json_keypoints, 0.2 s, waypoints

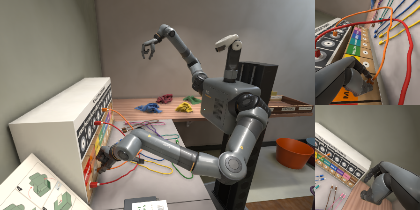R 404 -415 502, 15 5 -99, 98 -13 15, 12, tips 17 26 124, 25 66 125, 6 44 75, -13 40 67. L 727 138 75, 57 -4 -82, -13 98 -14, 2, tips 14 -33 124, 24 -58 126, 6 -45 63, -14 -43 56. Base. Camera 656 764 567, -26 -91 -33, -96 27 1
{"right": {"points": [385.1, -420.8, 620.5, 387.7, -413.1, 499.7, 419.5, -417.3, 504.4], "thumb": [17.1, 26.3, 123.5], "index": [25.3, 66.5, 125.2], "middle": [5.6, 43.9, 74.8], "ring": [-13.1, 40.2, 66.9]}, "left": {"points": [658.7, 143.1, 172.9, 725.8, 148.5, 73.0, 728.6, 127.1, 76.1], "thumb": [14.4, -33.2, 124.1], "index": [24.4, -58.0, 126.3], "middle": [5.6, -45.0, 63.4], "ring": [-13.6, -42.7, 56.2]}, "base": [0.0, 0.0, 0.000]}

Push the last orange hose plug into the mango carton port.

{"right": {"points": [385.8, -421.2, 619.6, 388.2, -413.4, 498.8, 420.0, -417.7, 503.5], "thumb": [17.2, 26.4, 123.5], "index": [25.8, 67.1, 124.5], "middle": [5.6, 43.2, 74.8], "ring": [-13.1, 40.2, 67.2]}, "left": {"points": [662.3, 143.4, 171.8, 729.4, 147.1, 71.9, 732.0, 127.5, 74.9], "thumb": [18.2, -54.1, 117.5], "index": [23.4, -37.3, 117.4], "middle": [5.6, -45.0, 63.3], "ring": [-13.3, -42.0, 56.7]}, "base": [0.0, 0.0, 0.001]}
